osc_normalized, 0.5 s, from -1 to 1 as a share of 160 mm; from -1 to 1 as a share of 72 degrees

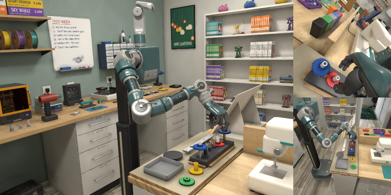R 557 -42 134, 0 0 -100, 100 -9 0, 46, tips 15 11 125, 24 73 125, 7 72 125, -10 40 66, -21 39 59. Base. Camera 991 -1192 550, -60 78 -20, 80 60 -5

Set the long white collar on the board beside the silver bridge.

[-0.005, -0.063, -0.061, 0.000, 0.000, 0.000, 0.30, 0.002, 0.043, -0.002, 0.000, -0.004, 0.000, 0.000, -0.004, 0.000, 0.000, 0.000, 0.006, 0.000, 0.000, -0.009, 0.000, 0.000, 0.000]
